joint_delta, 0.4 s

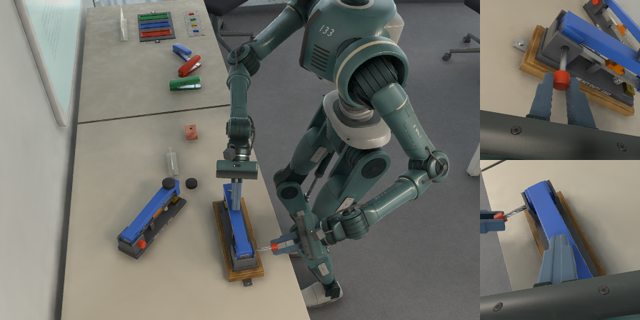R joints 62 -17 -88 63 -123 39 6, 416 317 919, 18 72 -67, 97 -24 0, 0. L joints -38 17 38 114 -97 44 -34, 328 432 865, 87 -17 -46, 2 -93 37, 17. Torso joints 445. Base. Camera 561 1118 1860, -14 -71 -69, -98 19 0

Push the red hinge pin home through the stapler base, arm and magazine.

R495491491470515509483501 L522514485490475496527483 T499 B500500500
